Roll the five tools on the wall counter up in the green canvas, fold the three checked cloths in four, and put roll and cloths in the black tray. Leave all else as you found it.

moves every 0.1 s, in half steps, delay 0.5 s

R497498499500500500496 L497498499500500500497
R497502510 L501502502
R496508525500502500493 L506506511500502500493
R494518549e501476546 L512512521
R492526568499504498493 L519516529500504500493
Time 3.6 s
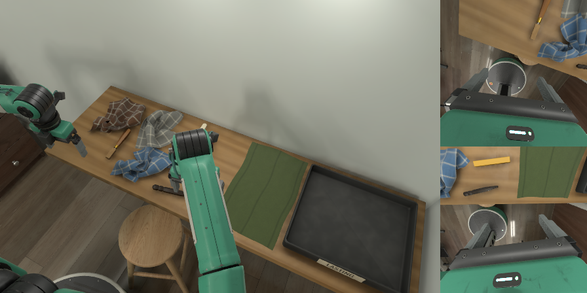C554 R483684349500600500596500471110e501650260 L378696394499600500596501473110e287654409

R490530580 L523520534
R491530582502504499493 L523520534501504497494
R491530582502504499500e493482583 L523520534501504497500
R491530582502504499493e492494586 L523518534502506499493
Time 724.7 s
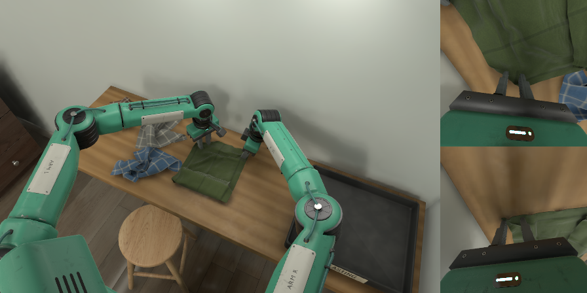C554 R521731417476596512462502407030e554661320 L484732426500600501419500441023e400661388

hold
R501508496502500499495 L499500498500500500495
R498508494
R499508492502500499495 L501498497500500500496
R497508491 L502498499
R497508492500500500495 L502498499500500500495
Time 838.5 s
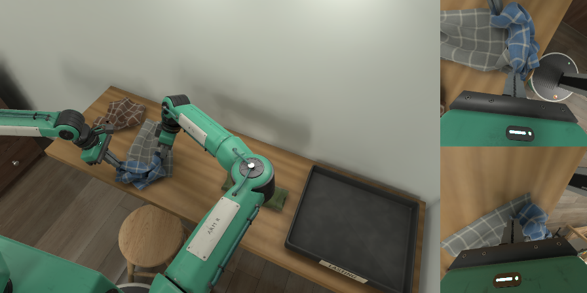C554 R447722407470592477490473404003e519658344 L411720396540591496490500401003e297658388

R501510502504496486500
R499516504505492479500
R500520506508490474500
R502520506509490471500
R503518503509490471500
R504516501506494481500
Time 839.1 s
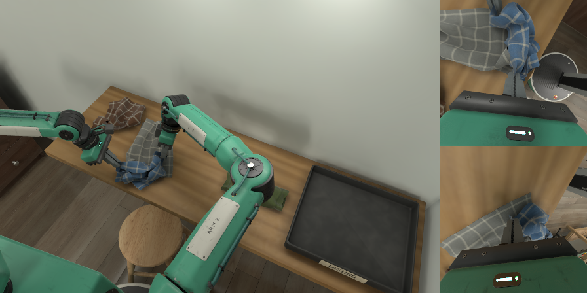C554 R447723407473594477490474404003e517657345 L411720396540591496490500401003e297658388

R502516499503496490500
R504514499
R501512497
R501510497
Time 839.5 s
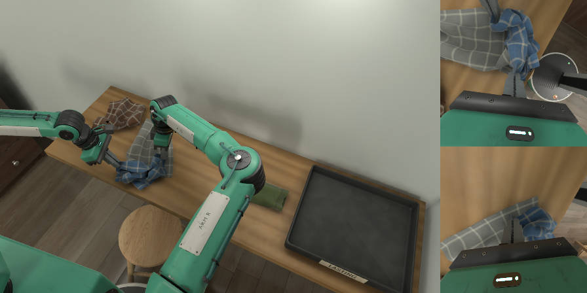C554 R447727408492598481492481402003e510653349 L411720396540591496490500401003e297658388

R501512497
R501514497
hold
hold
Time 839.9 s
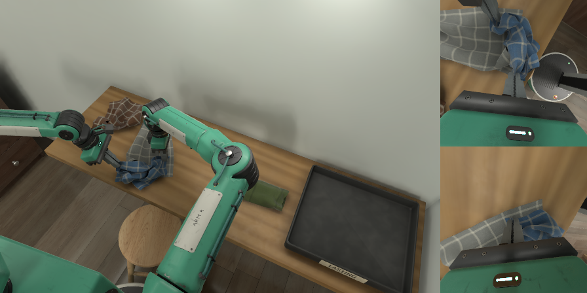C554 R448731409499599483493483402003e509654350 L411720396540591496490500401003e297658388

L500500500500496500500
L497500499500494500500
L494500496500490500500
L492500496500486500500
L492500496500486500500
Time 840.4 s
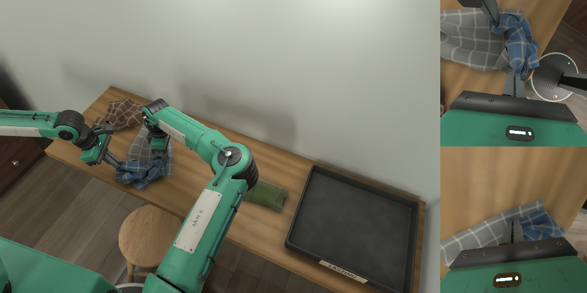C554 R448731409500599484493484402003e508654350 L411720396540591496490500401003e297658388

L493500498500488500500
L497500497500492500500
L497500497500494500500
hold
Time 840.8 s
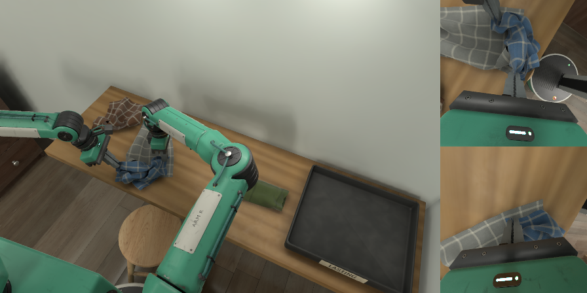C554 R448731409500599484493484402003e508654350 L410721396541591498494500400003e297658387

hold
hold
hold
hold
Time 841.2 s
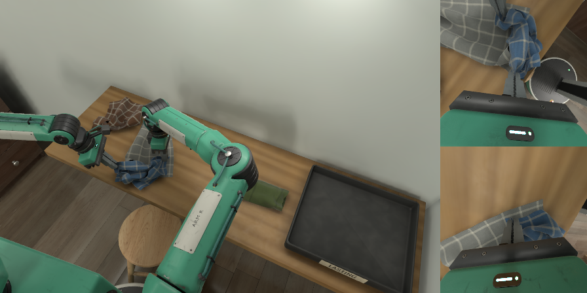C554 R448731409500599484493484402003e508654350 L409721395541591501502500400003e295658386

L504500501
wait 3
L499498498
L497498497
L495498498
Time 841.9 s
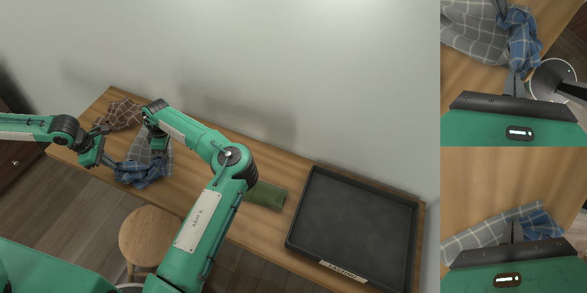C554 R448731409500599483493484402003e508654350 L409721395541591502504500400003e295658386

L494500496
L494500496
L495500498
L495498498
Le497492499
